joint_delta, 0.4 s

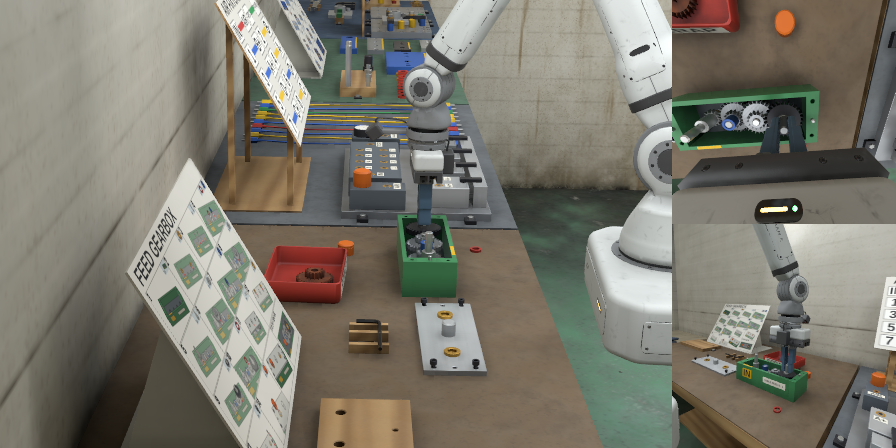R joints 19 21 129 0 31 -25, 437 -132 74, 0 0 -100, 10 -99 0, 11. Torso joints 525. Base. Camera 408 1660 672, 9 -94 -33, -99 -10 1

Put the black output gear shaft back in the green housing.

R500502501500498500489 B500500500
